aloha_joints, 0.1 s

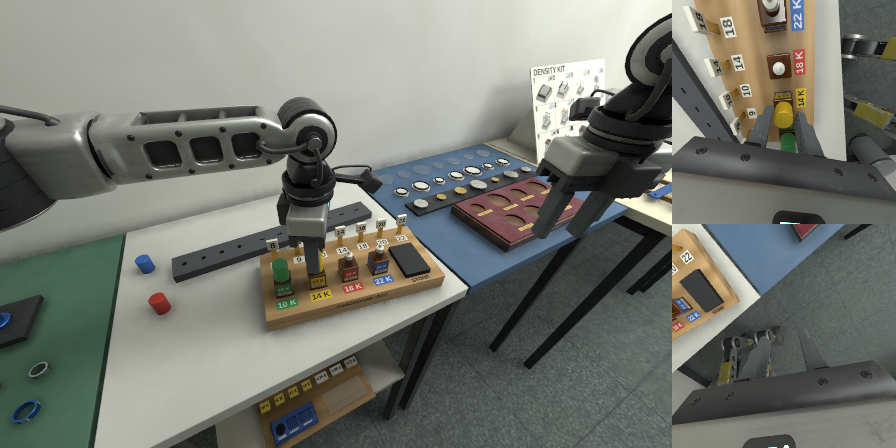R joints 127 66 -115 108 -74 94 39, 400 -322 1002, 0 0 -100, 0 -100 0, 40. L joints 94 17 -92 91 -86 89 -21, 439 19 919, 0 0 -100, -100 9 0, 31. Torso joints 356. Base. Camera 126 -3 1240, 78 -3 -63, -4 -100 0
[1.646, 0.301, -1.608, 1.595, -1.502, 1.550, -0.368, 0.28, 2.212, 1.153, -2.014, 1.881, -1.292, 1.641, 0.678, 0.37, 0.356, 0.000, 0.000, 0.000]

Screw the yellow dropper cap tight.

[1.651, 0.300, -1.615, 1.596, -1.499, 1.546, 0.087, 0.28, 2.212, 1.153, -2.015, 1.882, -1.292, 1.641, 0.678, 0.37, 0.356, 0.000, 0.000, 0.000]
